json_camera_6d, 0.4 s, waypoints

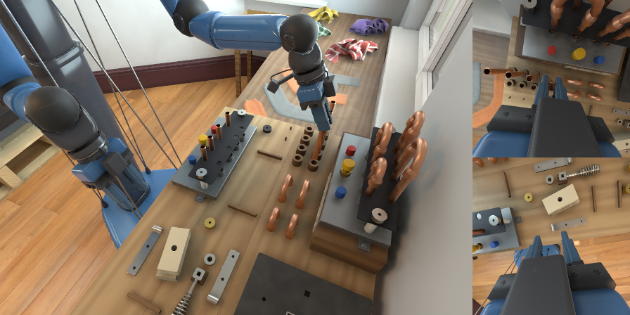R -220 80 578, 38 72 59, -41 70 -59, 40. L 217 -85 660, 42 72 55, -41 69 -59, 14. Base. Camera 628, -3 -66 -75
{"right": {"position": [-0.220, 0.080, 0.578], "rotation": [0.829, 0.021, -0.559, -0.414, 0.696, -0.587], "gripper": 0.040}, "left": {"position": [0.217, -0.085, 0.660], "rotation": [0.810, -0.020, -0.586, -0.411, 0.693, -0.592], "gripper": 0.014}, "base": [0.000, 0.000, 0.000]}

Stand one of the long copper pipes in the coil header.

{"right": {"position": [-0.220, 0.080, 0.578], "rotation": [0.829, 0.021, -0.559, -0.414, 0.696, -0.587], "gripper": 0.040}, "left": {"position": [0.078, -0.094, 0.627], "rotation": [0.810, -0.020, -0.585, -0.410, 0.694, -0.592], "gripper": 0.000}, "base": [0.000, 0.000, 0.000]}
